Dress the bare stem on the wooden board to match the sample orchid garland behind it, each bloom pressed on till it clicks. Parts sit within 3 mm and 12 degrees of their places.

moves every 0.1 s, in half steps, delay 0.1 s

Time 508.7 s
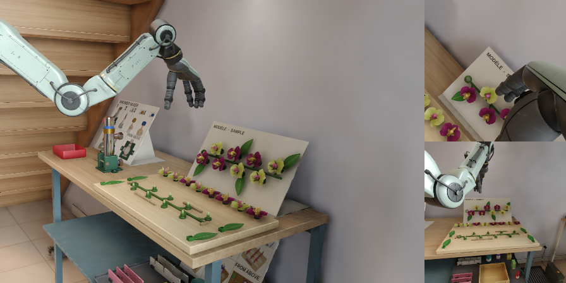C511 R475537598500600500558500581115t519487648i527625649m505626650r484626645e395534561

hold
B500500497
B501500491
B501500482
B502500472
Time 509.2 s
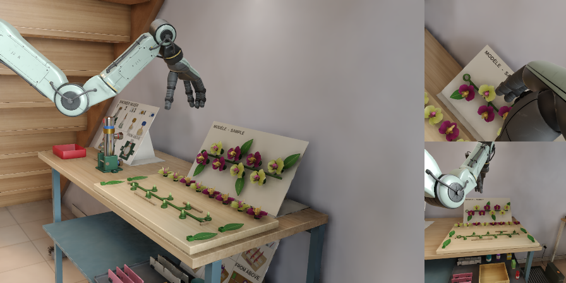C511 R476537595500600500560500580115t519487648i527625649m505626650r484626645e396534560

R501500496 B502500463
B503500456
B503500450
B504500445
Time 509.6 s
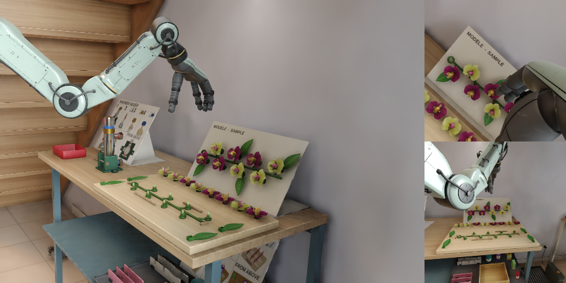C511 R483537575500600500569500573115t519487648i527625649m505626650r484626645e398534551

R500500500 B504500440
B504500437
R500500498 B504500435
B504500435
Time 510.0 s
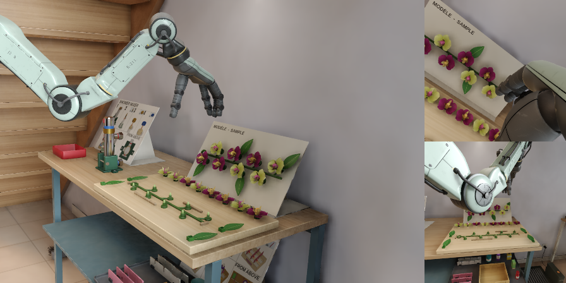C511 R489537543500600500581500559115t519487648i527625649m505626650r484626645e401534536

B504500436
B504500439
B504500443
B504500447
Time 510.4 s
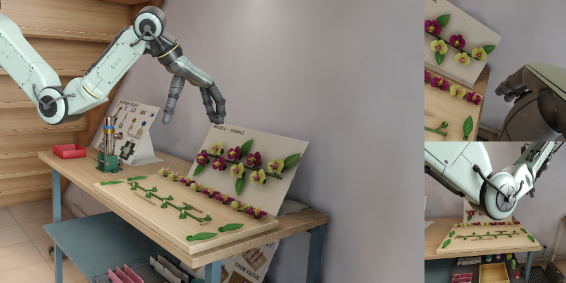C511 R488537510500600500591500542115t519487648i527625649m505626650r484626645e401534519

B503500453
B502500460
R500498502 B502500469
B502500477
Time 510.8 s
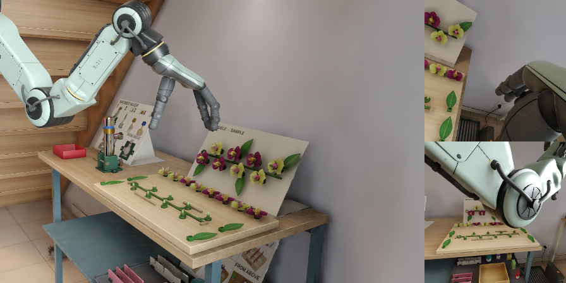C511 R484537486500600500596500529115t519487648i527625649m505626650r484626645e398534507

R501500504 B501500486
R501500506
hold
hold
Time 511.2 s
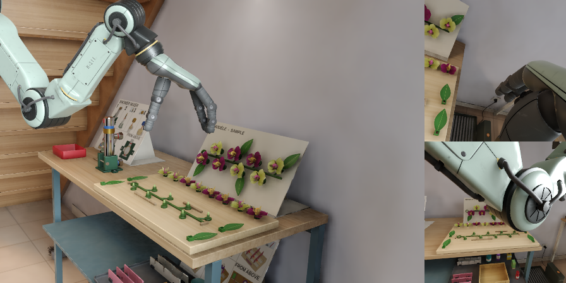C511 R483537481500600500597500526115t519487648i527625649m505626650r484626645e397534503

hold
hold
hold
Ri498500500m500490500r500497500
Ri496500500m500464493r500471500
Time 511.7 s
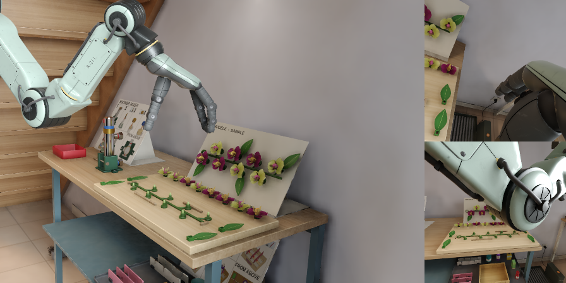C511 R483537481500600500597500526115t519487648i527625649m505626650r484626645e397534503

Ri494500499m501438469r501436480
Ri494500499m502444451r502433450
Rm504469452r503459443
Rr502487463
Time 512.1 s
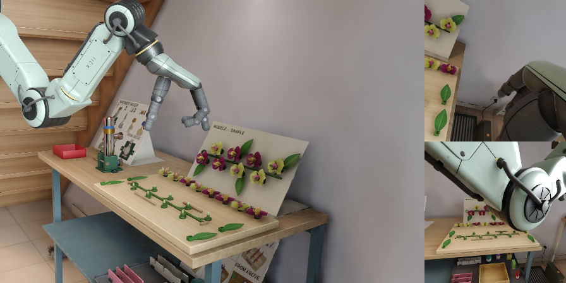C511 R483537481500600500597500526087t519487647i521625648m506562618r485560621e397534503

Rr501498486
Rm500500497r500500493
Rr500501495
hold
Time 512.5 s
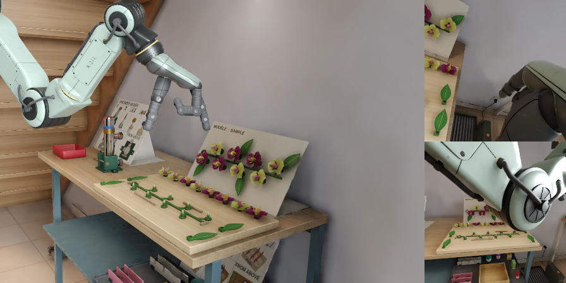C511 R483537481500600500597500526083t520487647i519625648m508552591r487548583e397534503

hold
R500514502500506500500t500501500i500494502
R501532504500514500500t500504501i500489502
R502554510500522500500t500507501i500487501
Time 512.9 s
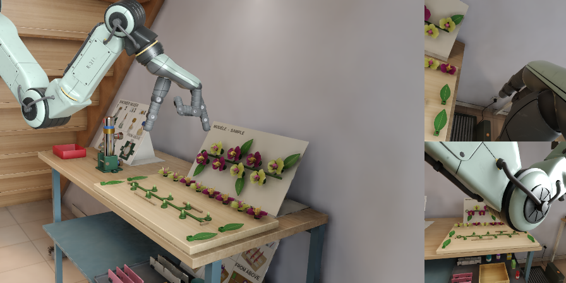C511 R483538481500600500597500524082t520487648i519623649m508553590r487548580e397534504

R505572513500530500500t500509501i500489500
R507592517500540500500t500510500i500490500
R508606519498546500500t500511500i500490498
R508612521498550498500t500511500i501490492
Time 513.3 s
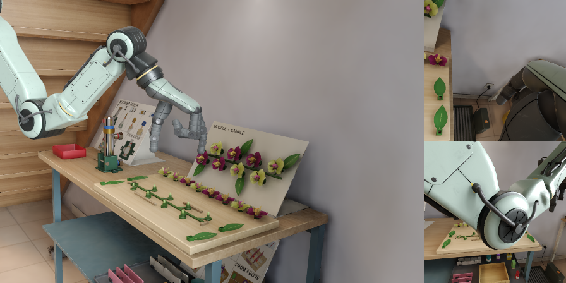C511 R484554484499600501600500502063t520498649i519607650m508553590r487548580e391543512

R508610521498554498500t500510499i501490486
R508610523498560498500t500509494i502491484
R509606525498562498500t501510486i502492489
R509594525498560498500t502510482i502492495
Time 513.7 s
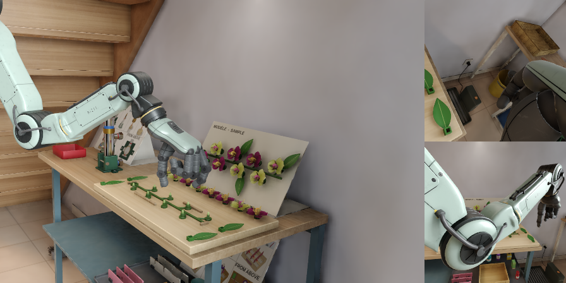C511 R486578488499600501592501462041t520512647i521591635m508553590r487548580e382553524

R508582523498558498500t501509487i501492499
R508570523498554500500t501509494
R508558521498548500500t500510498
R507540515498536498500t500501500i501497499m500500499r500500499
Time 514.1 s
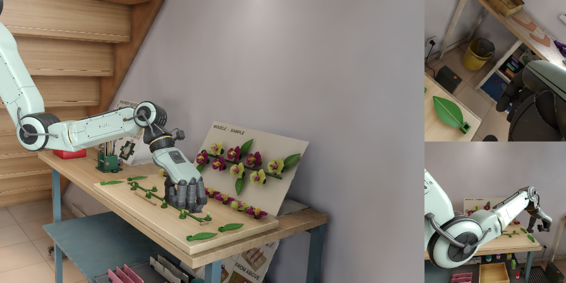C511 R487597493500600501567501426023t522525630i523582630m508553590r487548580e381555532

R504526511500524498500t500494500i500499500
R501514506500514500500t500496499i500498500
R500506502t500503499
Rm500500501
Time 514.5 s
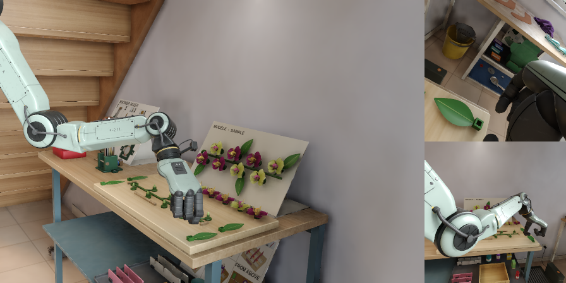C511 R488603496500600500551500414023t522524629i523580630m508553589r487548579e384553534

Rt500505500r500500501
Rt500505500
hold
Rt501502499i501496499m500500499r500500499
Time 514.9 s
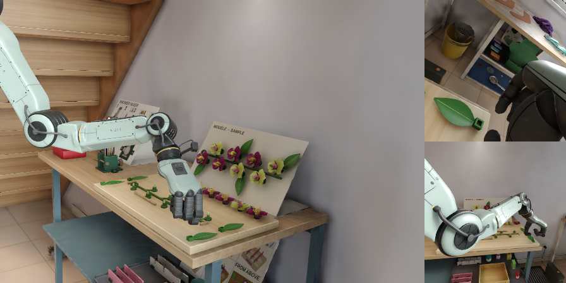C511 R488603496500600500551500414016t522531629i523579630m508553590r487548580e385553534

Rt500499500i500500501m500500499r500500499
Rt500499500i500500501
Rt500501501i500502501m500500501
Ri500501500r500500501
hold
R500500498
